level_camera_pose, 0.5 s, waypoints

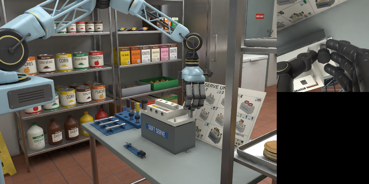R 229 322 1066, -3 100 -5, 18 -5 -98, 25, tips 0 -23 176, 30 14 175, 0 25 179, -30 14 175. Base. Camera 527, -1 23 97, 100 3 0
R557581516497600495518495402025t500500500i500500500m500500500r500500500 B500500500

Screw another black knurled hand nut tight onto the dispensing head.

R557581516494600499430495429010t500514495m500485495
